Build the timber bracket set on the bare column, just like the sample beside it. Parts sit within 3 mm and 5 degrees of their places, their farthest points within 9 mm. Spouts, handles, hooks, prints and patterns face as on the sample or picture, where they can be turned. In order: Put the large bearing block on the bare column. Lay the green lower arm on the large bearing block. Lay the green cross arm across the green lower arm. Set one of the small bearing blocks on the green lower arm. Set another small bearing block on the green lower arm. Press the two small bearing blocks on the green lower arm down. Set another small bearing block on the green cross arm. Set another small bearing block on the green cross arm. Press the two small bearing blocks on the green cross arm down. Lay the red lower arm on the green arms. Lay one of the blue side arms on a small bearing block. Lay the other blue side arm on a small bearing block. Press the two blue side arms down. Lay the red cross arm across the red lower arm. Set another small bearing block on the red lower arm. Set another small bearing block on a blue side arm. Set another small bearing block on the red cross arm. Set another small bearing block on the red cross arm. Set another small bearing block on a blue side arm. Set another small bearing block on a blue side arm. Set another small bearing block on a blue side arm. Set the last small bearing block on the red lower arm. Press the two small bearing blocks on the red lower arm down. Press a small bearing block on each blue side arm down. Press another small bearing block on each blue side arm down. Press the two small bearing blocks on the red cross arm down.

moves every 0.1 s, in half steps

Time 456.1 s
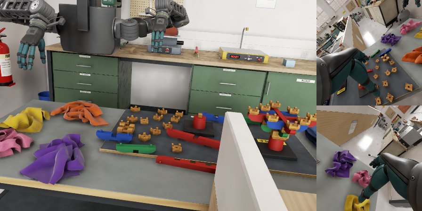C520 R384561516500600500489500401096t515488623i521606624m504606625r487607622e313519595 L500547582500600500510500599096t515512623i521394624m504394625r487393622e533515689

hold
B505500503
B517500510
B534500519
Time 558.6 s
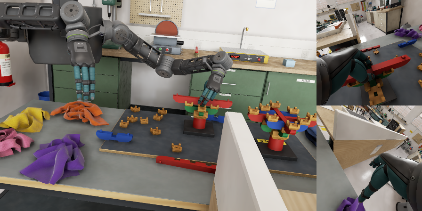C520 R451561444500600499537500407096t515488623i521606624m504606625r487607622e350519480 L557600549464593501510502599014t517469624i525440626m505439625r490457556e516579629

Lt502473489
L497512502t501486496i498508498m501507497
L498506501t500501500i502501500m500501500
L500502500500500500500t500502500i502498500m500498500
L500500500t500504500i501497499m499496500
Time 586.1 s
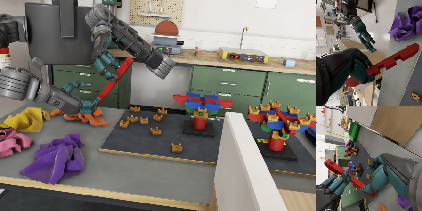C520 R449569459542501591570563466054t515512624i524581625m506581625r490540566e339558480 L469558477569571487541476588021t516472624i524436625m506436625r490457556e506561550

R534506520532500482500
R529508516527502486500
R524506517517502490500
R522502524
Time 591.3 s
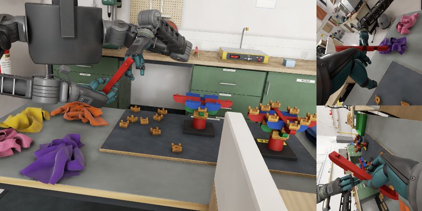C520 R463566479539477589577562482015t515530624i524561625m506561625r490542556e344566483 L484564507516599497551494586060t515491625i524416626m506415625r490460566e531551598

L532576529506500530500
L516556513504500519500
L508534504
L503516500
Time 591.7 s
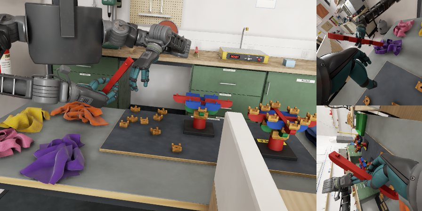C520 R463565479539477589577562482015t515530624i524561625m506561625r490542556e344566483 L488576511501600500551499586060t515491625i524416626m506415625r490460566e532549612

L500504500500500500500
hold
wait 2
B500500502
B501500509
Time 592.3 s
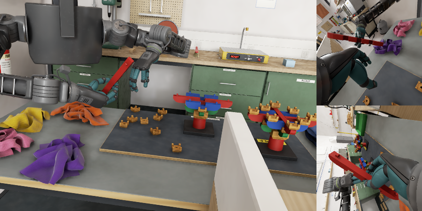C520 R463566479539477589577562482015t515530624i524561625m506561625r490542556e345566483 L488577511501600500551499586060t515491625i524416626m506415625r490460566e532549612

B502499520
L502500499 B504498532
B506496542
B507495552
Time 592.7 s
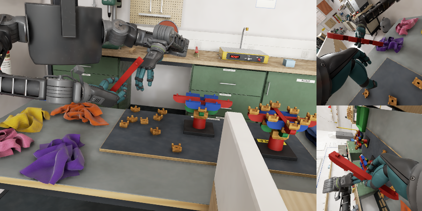C520 R472566483532477592578561488015t515530624i524561625m506561625r490542556e353566478 L494577518501600500544499590060t515491625i524416626m506415625r490460566e529550621

B508495561
B509494569
B510493575
B510491580
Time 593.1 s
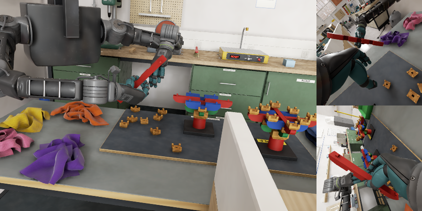C520 R487565494517477596579561501015t515530624i524561625m506561625r490542556e374566469 L504577531501600500529499596060t515491625i524416626m506415625r490460566e521549642

B510490583
B509490586
B509490586
B508489586
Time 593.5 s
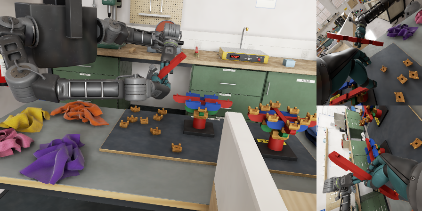C520 R507565516491477597576561521015t515530624i524561625m506561625r490542556e401566463 L513577557501600501503499600060t515491625i524416626m506415625r490460566e503549666

B507488583
B506488579
B506489573
B505490567
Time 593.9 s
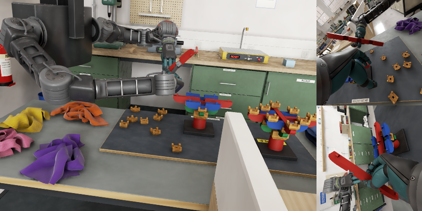C520 R517566539470477593569561538015t515530624i524561625m506561625r490542556e426566463 L514577579500600501481499598060t515491625i524416626m506415625r490460566e480549684

B503491559
B502493550
B502495540
B501496529
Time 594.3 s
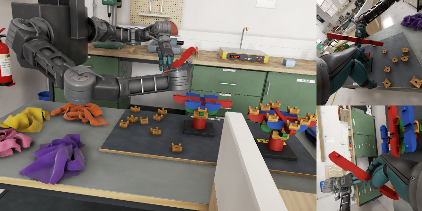C520 R521566555457477587563562547015t515530624i524561625m506561625r490542556e441566467 L512577595500600501467499594060t515491625i524416626m506415625r490460566e463549693

B500497518
hold
hold
hold
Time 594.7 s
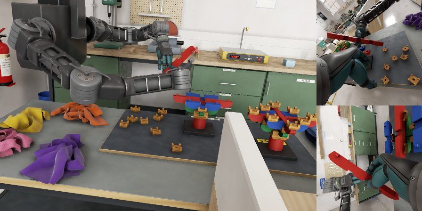C520 R521566559454477586562562549015t515530624i524561625m506561625r490542556e444566468 L511577598500600501464499593060t515491625i524416626m506415625r490460566e459550694

hold
hold
R502492499495500496500
R506482498487500492500
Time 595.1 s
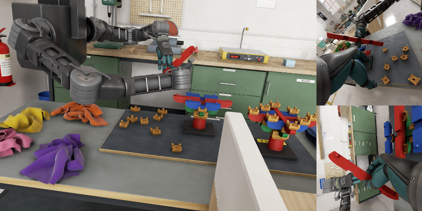C520 R521565558454478586562562549015t515530624i524561625m506561625r490542556e444566468 L511577598500600501464499593060t515491625i524416626m506415625r490460566e459550694

R515472494478500486500
R524470493471500484500
R532474490467500481500
R537480491466500480500
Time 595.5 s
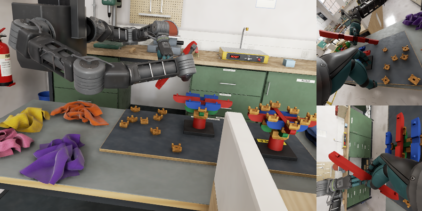C520 R526561557453499588569562537015t515530624i524561625m506561625r490542556e448556467 L511577598500600501464499593060t515491625i524416626m506415625r490460566e459550694

R541490488463500479500
R541492488463500479500
R541496488465500478500
R539498490466500480500
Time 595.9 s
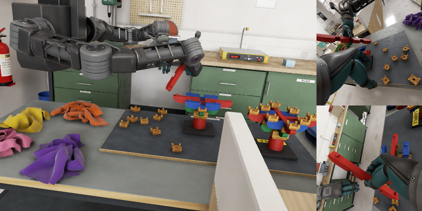C520 R534560555455528585578559522015t515530624i524561625m506561625r490542556e453545472 L511577598500600501464499593060t515491625i524416626m506415625r490460566e459550694

R539500490466500480500
R539502492465500481500
R539504492463498479500
R537506493463498479500
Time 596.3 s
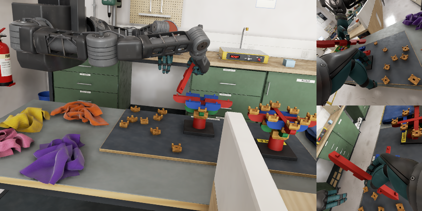C520 R542562552460553575585551509015t515530624i524561625m506561625r490542556e456536479 L511577598500600501464499593060t515491625i524416626m506415625r490460566e459550694

R536510492465498478500
R534514493466500480500t501511497m500496499r499501500
R531518492465500481500
R529522496465498481500
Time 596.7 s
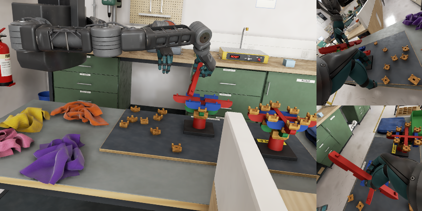C520 R549565550469574559592540499016t514530624i524561625m506561626r490543556e458530485 L511577598500600501464499593060t515491625i524416626m506415625r490460566e459550694

R527526496465498481500
R522530497465498481500
R519532499465498478500
R516534501463498479500
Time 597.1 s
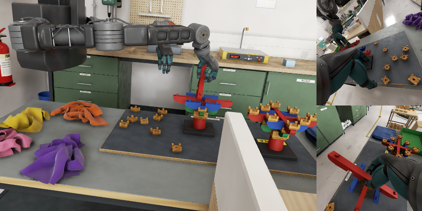C520 R554572549479590538597525493016t514530624i524561625m506561626r489543556e459528490 L511577598500600501464499593060t515491625i524416626m506415625r490460566e459550694

R511538502465498481500
R508538504465498481500
R505540504465498481500
R503540505466498483500
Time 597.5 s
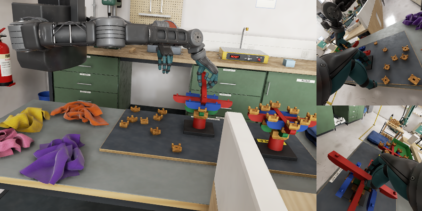C520 R557579548490598517599511490016t514530624i524561625m506561626r489543556e460526494 L511577598500600501464499593060t515491625i524416626m506415625r490460566e459550694

R501534504471498486500e504508517
R500526503478498489500m499494498e503518508
R498520501e503522500
R500514500495500496500e503516500
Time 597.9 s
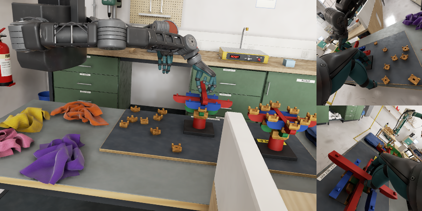C520 R557586549500600498600500490015t514530624i524561625m506561626r489543556e460528496 L511577598500600501464499593060t515491625i524416626m506415625r490460566e459550694

R502506499
hold
hold
hold
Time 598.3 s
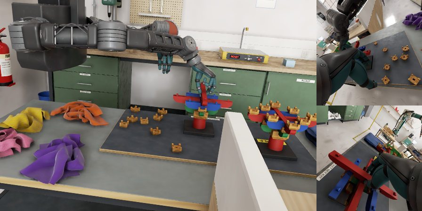C520 R557587548501600498599499490015t514530624i524561625m506561626r489543556e461529496 L511577598500600501464499593060t515491625i524416626m506415625r490460566e459550694

R498506501494500499500
R498512504492502499500e501512509
R498518504493502497500e501518504
R498520501e502526499
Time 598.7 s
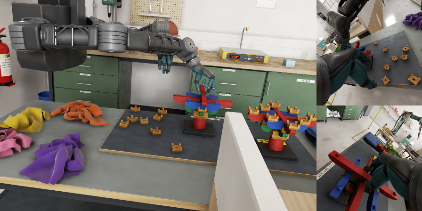C520 R557589549502600494599498489015t514530624i524561625m506561626r489543556e461531497 L511577598500600501464499593060t515491625i524416626m506415625r490460566e459550694

R500516500e502522499
R500512500e502520499
Re499510498
R497510500
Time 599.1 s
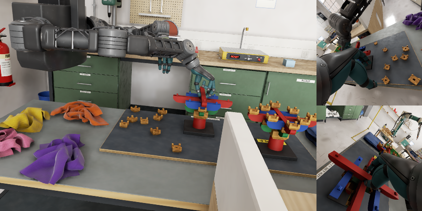C520 R557590549502600494599497489015t514530624i523560625m506560626r489543556e461534496 L511577598500600501464499593060t515491625i524416626m506415625r490460566e459549694

hold
hold
hold
R497506500t501505499i500498499m500498499 Lt500513500i500487500m500488500
R498502501t501500500i500499500m500499500e502510499 Lt500519499i500481499m500481500
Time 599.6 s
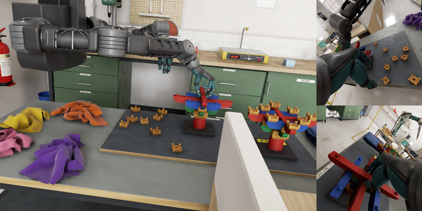C520 R557591549502600494599497489016t514530624i524560625m506561626r489543556e461534496 L511577598500600501464499593065t515493625i524413626m506413626r490460566e459549694

Rt500498500i500502500m500502500e499512498
R500500500t500496500i500504500m500504500 L502500499
R500490500t500490500i500512500m500513499r500499502 L509494489500504500500
R498476497t500486500i500517500m500518499r500498506e499496491 L523490474500510500500
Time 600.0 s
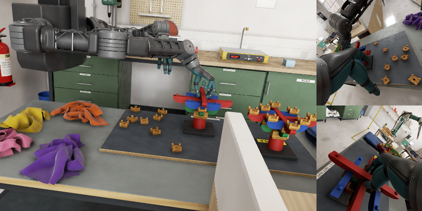C520 R557590549502600494599497489026t514525624i524566625m506566626r489543556e461535496 L511576597500600501465499594096t515510624i524397625m506397625r490460566e460551693

R490458485t501490500i500513500m500513500r501497507 L546494450498516501500
R477446465503500500500i500506500r501498506 L565502432497522500500
R461448442m501500500r500499504 L573508419497526500500
R447458422503500500500r500500503 L576510417499526498500
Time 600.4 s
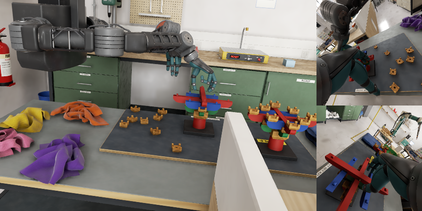C520 R553581543502600495599497489048t515515624i524578625m506579625r490540564e459532486 L523576585500600499478501598096t515510624i524397625m506396625r490460566e474560678

R437472415504500502500 L576512417499526498500
R435478411 L575514420499526498500
R435484411504500502500 L575514420499528498500
R435486411504500502500 L577516419499526498500
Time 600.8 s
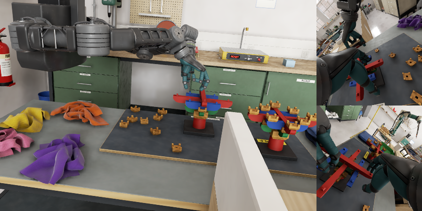C520 R542576527502600497599497489048t515515624i524578625m507578625r490540566e449529465 L536579571499600499494501600096t515510624i524397625m506396625r490460566e486562656

R435488411 L577518419497526500500
R436490413502500503500 L574518421497524500500
R448496429502500503500 L560518436499520498500
R463500451 L545516453499514498500
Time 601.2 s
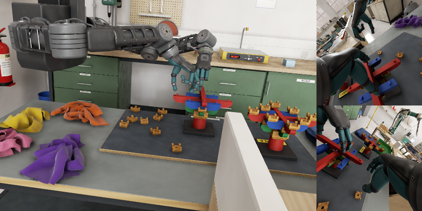C520 R528574508501600499599499489048t515515624i524578625m507578625r490540566e436528449 L553583553499600497514503599096t515510624i524397625m506396625r490460566e493557632

R479504473 L527524476499508498500
R491504487 L515530490
R497504495 L504534499502500499500
R499502498 L500532503
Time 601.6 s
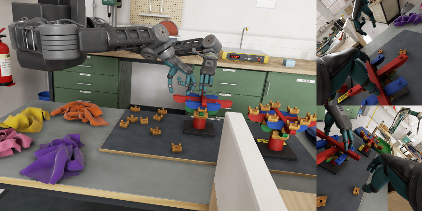C520 R525574504501600499599499489048t515515624i524578625m507578625r490540566e432529446 L556588550499600497518503598096t515510624i524397625m506396625r490460566e494556625

L498526501502500499500
L498528501503500500500
L496528501m501500500
L494528502504500502500
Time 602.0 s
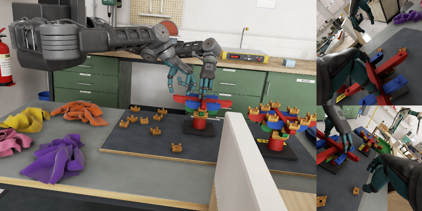C520 R525574504500600499599499489048t515515624i524578625m507578625r490540566e432529446 L556592550499600498518502598096t514510623i524397625m506396625r490460566e493558625

L497526502
L500526503503500500500
L497528502503500500500
hold
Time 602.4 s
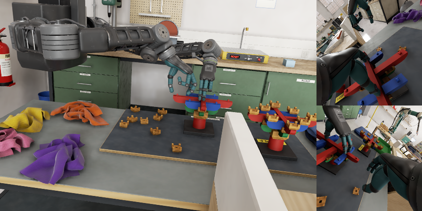C520 R526574504501600499599499489048t515515624i524578625m507578625r490540566e432529446 L557593550500600498519502598096t516511623i524397625m508396624r490460566e493558625

Lt499498500m499500502
Lm499501502
Lt500498500m499501502
L498520504
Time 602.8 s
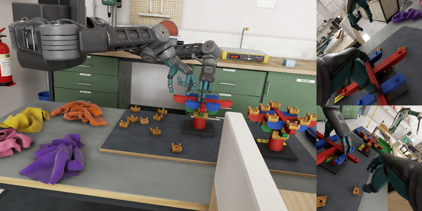C520 R526574504500600499599499489048t515515624i524578625m507578625r490540566e432529446 L556594550500600499519501598096t516510623i524397625m507395625r490460566e493559625

L496528505504500502500
L496534505t499496500m498502501
L493540505t499495501
L493542505
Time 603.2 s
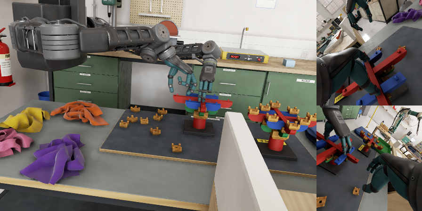C520 R526574504501600499599499489048t515515624i524578625m507578625r490540566e432529446 L556595550500600498519502598096t516511623i524397625m507395625r490460566e493559625

Lt498495501
L493542507m498502502
L493542507
Lt497494501
Lm497503502
hold
Lt497494501
hold
Lt496494501
hold
Lm497504503
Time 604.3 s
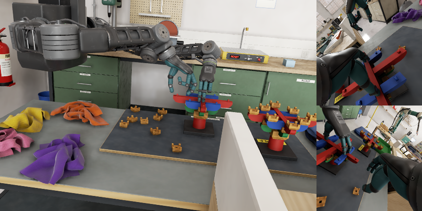C520 R526574504501600499599499489048t515515624i524578625m507578625r490540566e432529446 L556595550500600498519502598096t516511622i524397625m506395625r490460566e493559625

hold
hold
Lt496494501
hold
L495542506507498503500
Lm498504502
Lt496494501
hold
Lm498505502
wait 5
Lm498506502
hold
Lt495494501
hold
R496506498t500490500i500511500m500511500 L496532505504500502500
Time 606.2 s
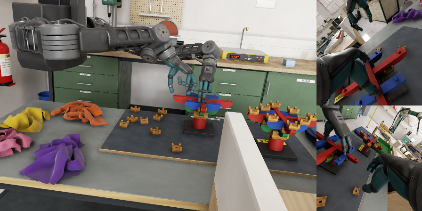C520 R526574504501600499599499489049t515515624i524578625m507578625r490540566e432529446 L556595550500600498519502598096t515511622i524397625m506396625r490460566e493559625

R497512495500498500500t500489500 L500506503503500500500e503492500
R497522492 L495486503500502500500
R500530493500496500500 L480472509t498495501m498506502
R501528494 L472468512500502500500t503502501m500501500
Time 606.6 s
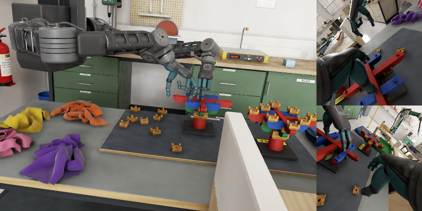C520 R526579503501600499600499491069t515504624i524589625m507589625r490540566e432531445 L554591551500600498520502598091t511505624i524397625m504401627r490460566e493558627

L481482511t504504500m502496498
Lm502495498
Lt502502500
hold
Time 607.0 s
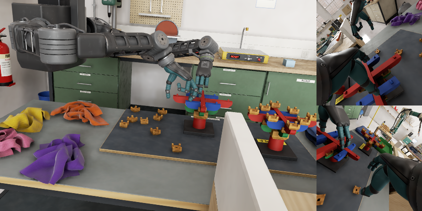C520 R526580503501600499600499491070t515504624i524589625m507589625r490540566e431532445 L552589552500600498520502598096t515510624i524397625m506397625r490460566e493559630

R500504500 L497500502t501494501i500504501m500505500
R501524494501496502500 L467488516500504500500t500486501i500514501m500512500
R502546489501494502500 L434474532502506499500i500513500m500512500
R501562487500494500500 L410470546502508499500t500499500i500499500m501500500
